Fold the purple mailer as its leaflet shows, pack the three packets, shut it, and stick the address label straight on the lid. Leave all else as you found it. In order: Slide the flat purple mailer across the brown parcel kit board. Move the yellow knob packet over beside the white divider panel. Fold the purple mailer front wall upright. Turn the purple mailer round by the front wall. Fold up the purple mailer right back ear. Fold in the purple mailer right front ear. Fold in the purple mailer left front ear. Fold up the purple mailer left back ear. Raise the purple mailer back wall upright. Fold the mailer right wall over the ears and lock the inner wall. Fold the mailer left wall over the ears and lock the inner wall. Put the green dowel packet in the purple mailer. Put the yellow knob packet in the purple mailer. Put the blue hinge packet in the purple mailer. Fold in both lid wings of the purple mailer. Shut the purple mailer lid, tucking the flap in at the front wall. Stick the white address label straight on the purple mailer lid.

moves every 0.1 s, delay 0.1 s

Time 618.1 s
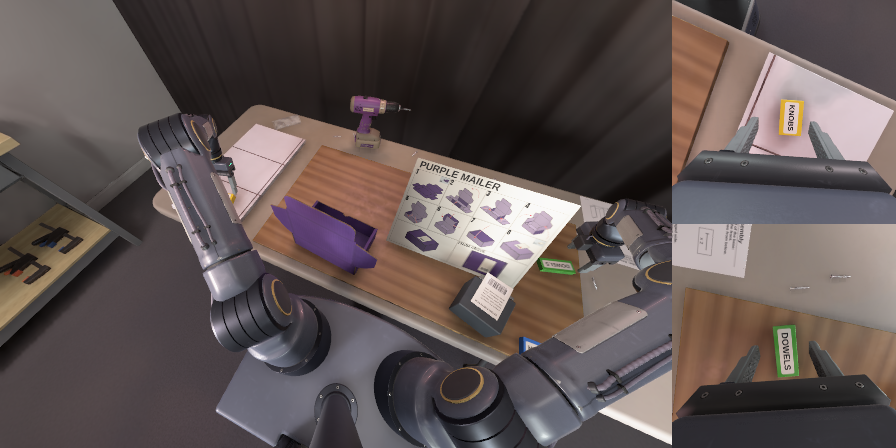C559 R685671323525597496488499401070e624584269 L394669385498597474401500510072e423576336

hold
hold
R493506500 L500508499
R488514500501499500497 L500517499500500500497
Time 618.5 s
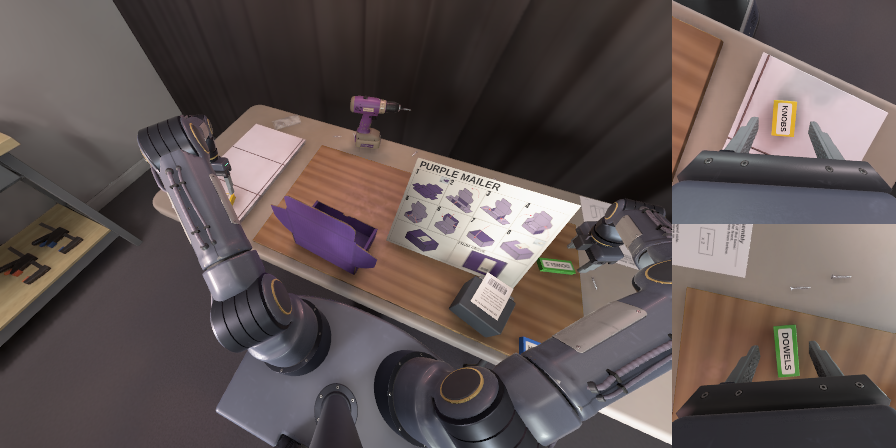C559 R685671323525597497488500401070e624584269 L393669385498597474400500509072e423576336

R489522499 L501524498500500500496
R493528499500499500500 L501527499
R496528499 L500526498
R498522499 L500520499
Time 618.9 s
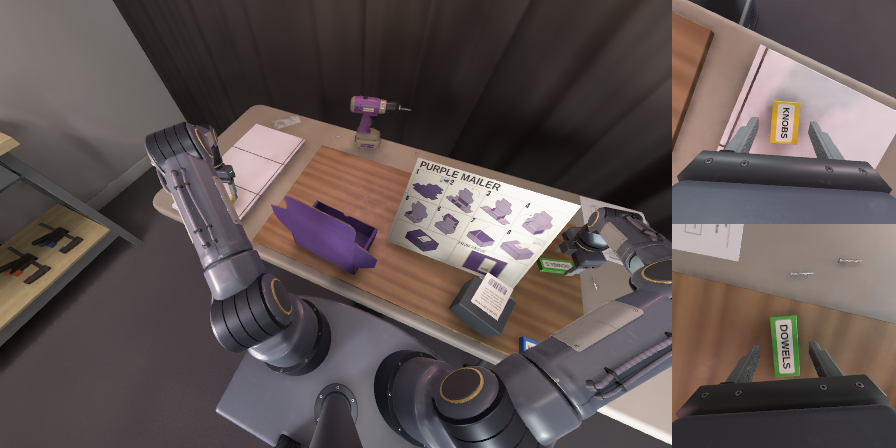C559 R681680323525597497490500401070e624586270 L393679384498597474400500509072e422582338

R500511499 L500510499500500500497
R500503499500500500497
L500499499500500500497
R500500499500500500497
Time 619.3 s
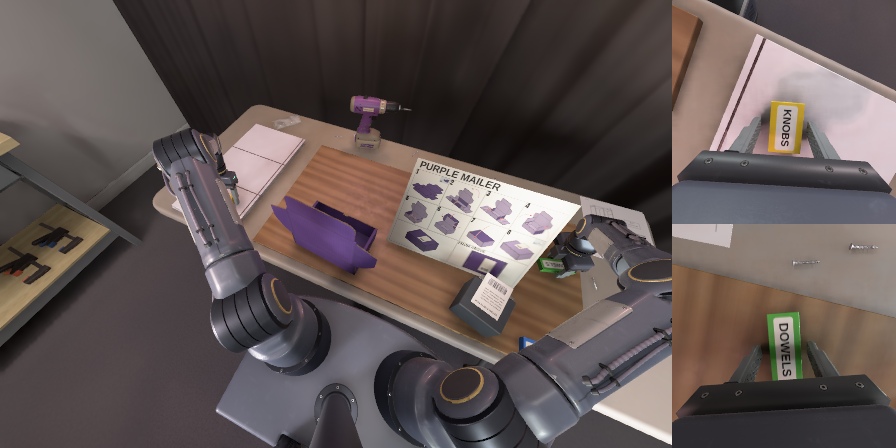C559 R681686323525597497490500401064e625589271 L393684384498597474400500509065e422585339

R500499499 L500499500501500500497
R500499499500500500497
L500499499500500500497
R500500499500500500497
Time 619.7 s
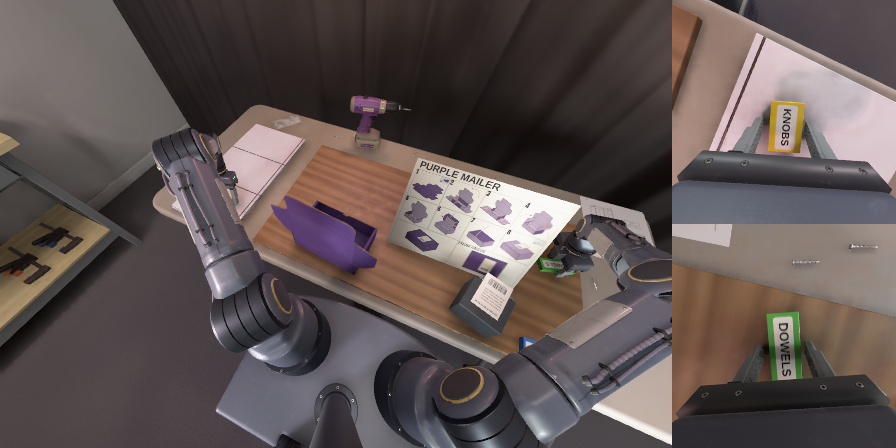C559 R681686323525597497490500401058e625589272 L393684384498597475400500509059e421585339

L500499499500500500497
R500499499500500500497
L500499499500500500497
R500499499500500500497
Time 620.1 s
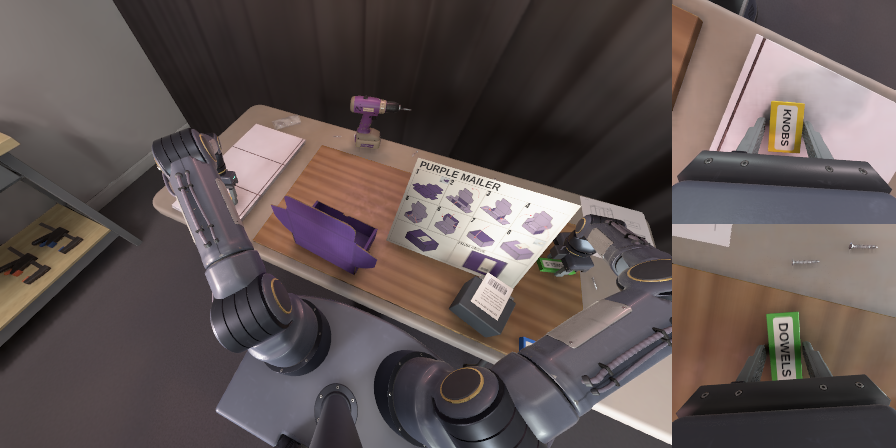C559 R681687323525597497490500401052e625589272 L393684384498597474400500509053e422585339

L500499499500500500497
R500499499501500500497
L500499499500500500497
R499499499500500500497
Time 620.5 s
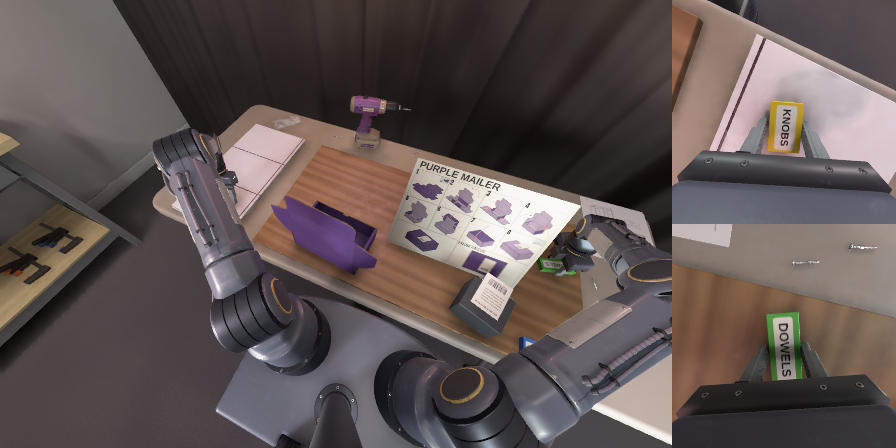C559 R681686323525597497490500401046e625589271 L393684384498597474400500509047e422585339

R499500499 L500499499500500500497
R500500499500500500497
hold
hold
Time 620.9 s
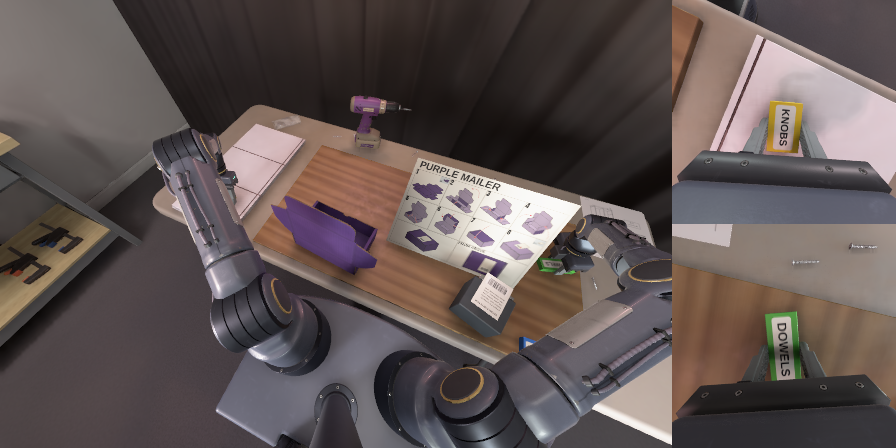C559 R681686323525597497490500401042e625589271 L393684384498596474400500509042e422585339

hold
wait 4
R498484498500501500500 L500498499
R494469495500503500500 L500497499
R483459487500509500500 L499497499
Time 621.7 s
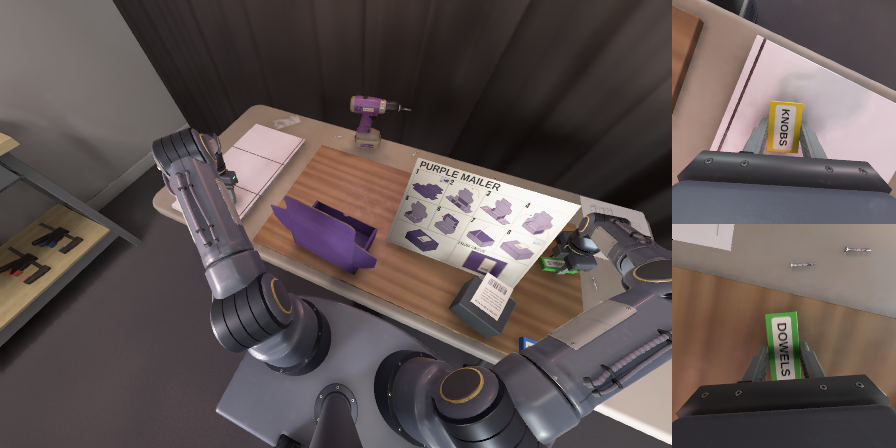C559 R680682323525597497489500401042e624587271 L393684384498597474400500509042e421585339

R471458478500516500500 L500497499
R463456473500521500500 L500496499
R460457471500523500500 L500496499
R459459472500523500500 L500496499
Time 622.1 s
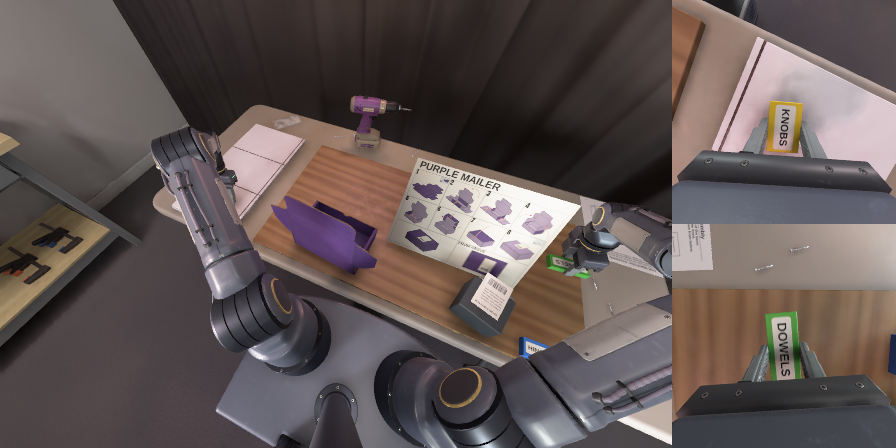C559 R667664313524597491464500407042e618568265 L393683384498597474400500509042e422584339

R458463474500523501500 L500496499
R454469482500523501500 L500496499
R450475491499523501500 L500496499
R444482502499524501500 L500496499
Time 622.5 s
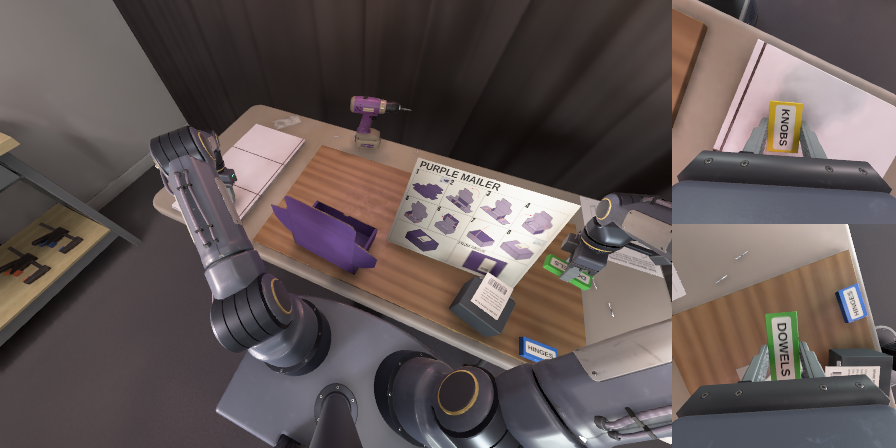C559 R648649304520597484435501424042e606551256 L393681384498597474400500509042e422583339

R442489510500525500500e485491506 L500496499
R439493515500525500500e487495510 L500496499
R439495516500525501500 L501496499
R438495517500524501500 L501496499
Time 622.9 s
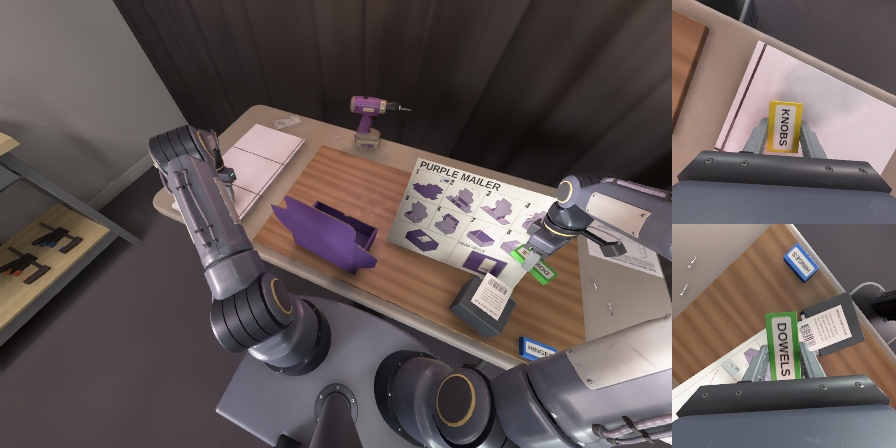C559 R623644309513597478412501453042e598545257 L393680384498597474400500509042e422583338

R437495517500524501500 L500496499
R438497517500523500500 L500496499
R440500517500521500500 L500496499
R439505516500518501500 L501495499
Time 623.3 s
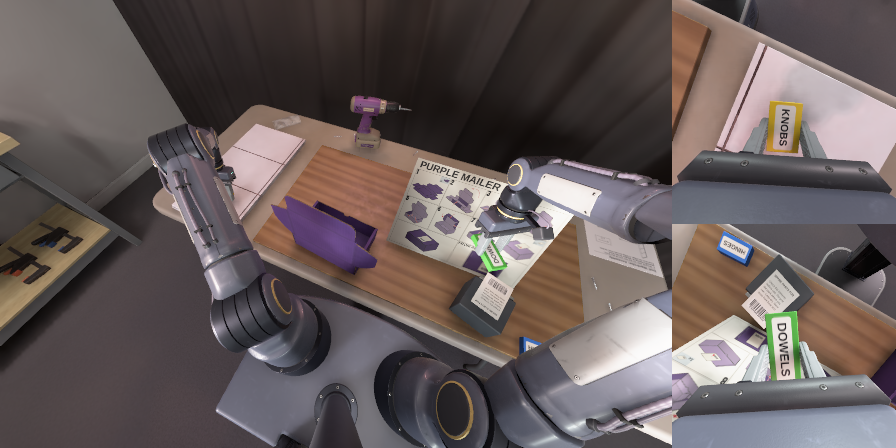C559 R595643316504597475401501486042e591544264 L393679384498597474400500509042e422582338

R441509515500515501500 L500496499
R441511514500514501500 L500496499
R440512515501513501500 L500496499
R441512515501512500500 L501495499
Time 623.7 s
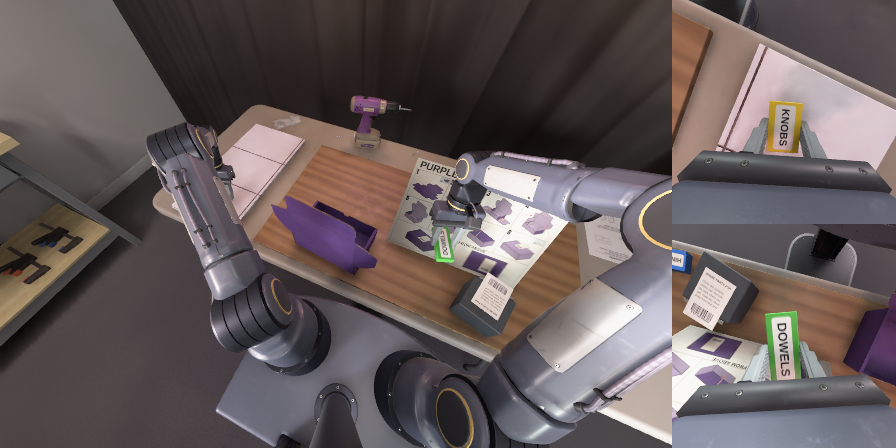C559 R568647323498597474400500510042e583545274 L393677384498597474400500509042e422581338

R440513515500512500500 L501495498
R440513515500513501500 L501496498
R440512515501513501500 L500496499
R442511515501512500500 L500496499
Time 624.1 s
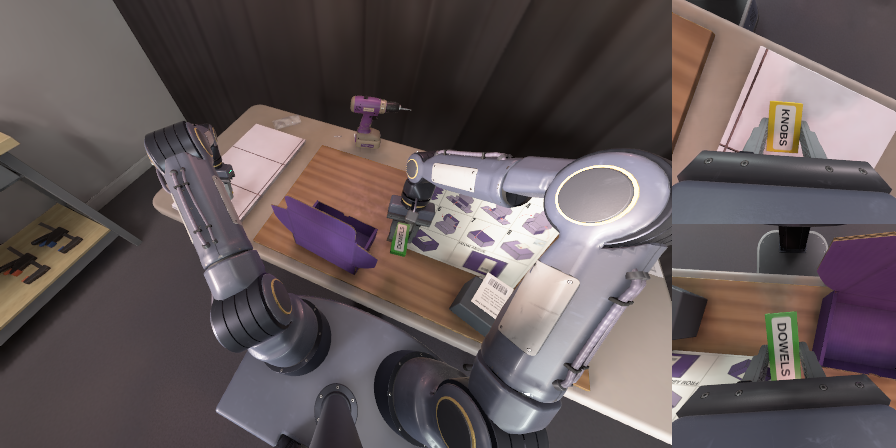C559 R542653330493597475404500528042e572549285 L393676384498597474400500509042e423580337

R442512514500512500500 L501496499
R444516514500512501500
R452522512501510501500
R469536508501507500500
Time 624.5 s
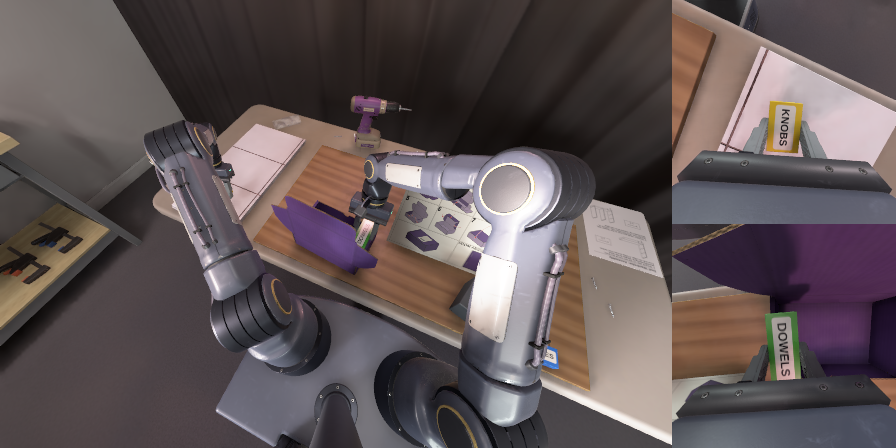C559 R517660336489596476411501545042e557556294 L393675384498597474400500509042e423579337

R485547504
R496547501501501501500
R500539499
R501526499
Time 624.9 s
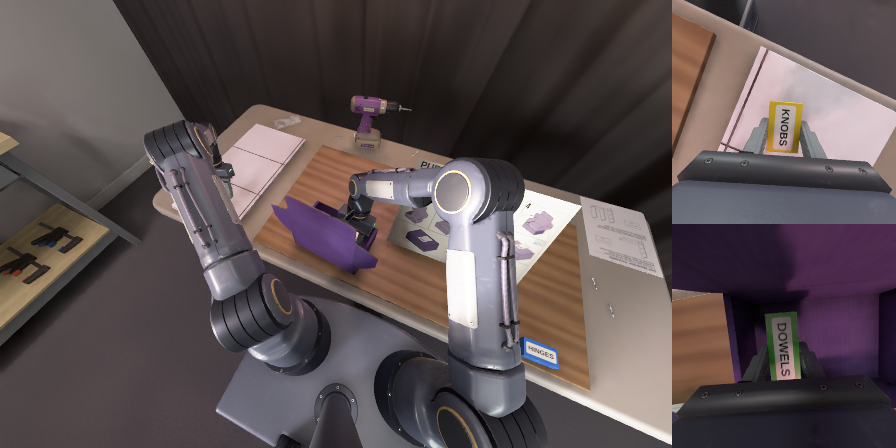C559 R510679338488597477413500549042e549567302 L394675384498597474400500509042e423579337

R501515499
R501508499
R501504499
hold
